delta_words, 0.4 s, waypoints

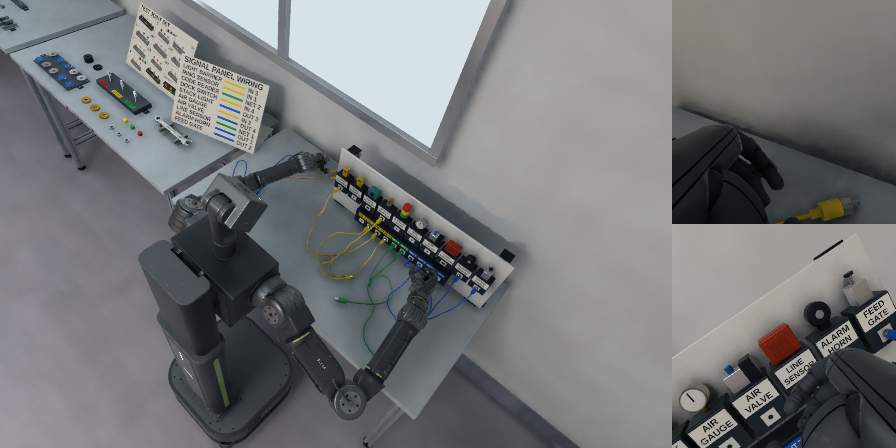R 425 1180 737, -22 26 94, 97 0 23, 14, tips 14 21 91, 14 59 92, 5 36 63, -8 34 55, -18 32 50. L 131 1358 1327, 59 80 9, 15 0 -99, 14, tips 14 -21 90, 14 -58 91, 5 -37 62, -9 -33 56, -18 -33 50. Base. Camera 1390, 10 79 60, 99 -13 0

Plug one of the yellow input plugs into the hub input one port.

R right 0 tipaway 0 open 1t500500500i500500500m500500500r500500500l500500499 L left 1 down 8 away 1 tipleft 1t500500500i500500500m500500500r500500500l500500500 B500500500
